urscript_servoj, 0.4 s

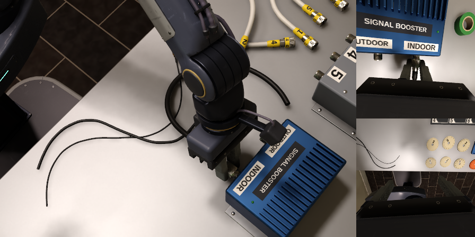R joints -40 6 -19 97 -17 85 23, 376 -176 302, 0 0 -100, 0 -100 0, 110. L joints 2 53 7 72 -18 42 6, 641 149 44, 24 -22 -94, -11 -97 20, 19. Torso joints 527. Camera 753 -34 780, -29 26 -92, 81 58 -9
servoj([-0.6941, 0.0978, -0.3399, 1.6852, -0.2954, 1.4917, 0.3953]) # right
rq_move(0) # right
servoj([0.0423, 0.9216, 0.1186, 1.2644, -0.3218, 0.7339, 0.1050]) # left
rq_move(211) # left
set_torso([0.527])

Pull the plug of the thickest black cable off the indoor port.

servoj([-0.6955, 0.0962, -0.3392, 1.6875, -0.2969, 1.4915, 0.3975]) # right
servoj([0.3934, 1.0134, 0.4651, 1.1978, -0.0866, 0.8205, -0.1704]) # left
rq_move(255) # left
